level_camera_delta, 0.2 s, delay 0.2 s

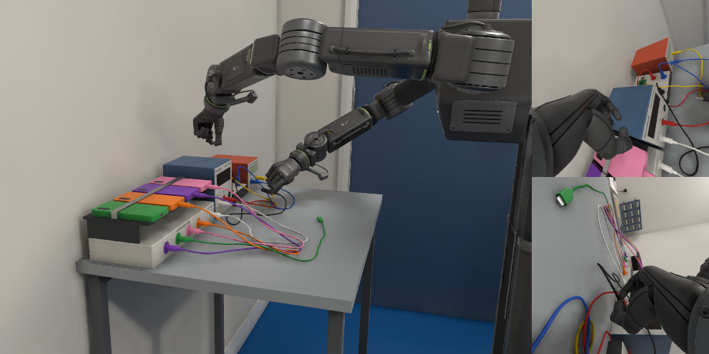R 15 388 1379, -64 77 0, -29 -24 -93, 0, tips 15 31 90, 16 46 91, 6 37 55, -8 36 48, -18 34 44. L -134 239 1302, 0 100 0, 52 0 -85, 7, tips 15 -26 90, 15 -53 92, 5 -37 62, -8 -34 55, -18 -33 50. Base. Camera 1255, 0 24 97, 100 -1 0

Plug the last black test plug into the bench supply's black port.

R454508496500498500500t501504498i501496498m500500500r500500500l500500500 L500500500500500500499t500500500i500500500m500500500r500500500l500500500 B500500500
